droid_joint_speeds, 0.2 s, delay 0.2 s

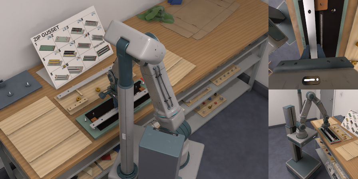R joints -72 19 -13 133 9 28 81, 239 313 58, 1 0 -100, 48 88 1, 26. Torso joints 473. Base. Camera -816 -141 1379, 65 23 -72, 34 -94 0

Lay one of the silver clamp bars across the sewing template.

[0.02, 0.05, 0.02, 0.01, 0.03, -0.06, -0.02, 0.82, 0.000, 0.000, 0.000, 0.00]
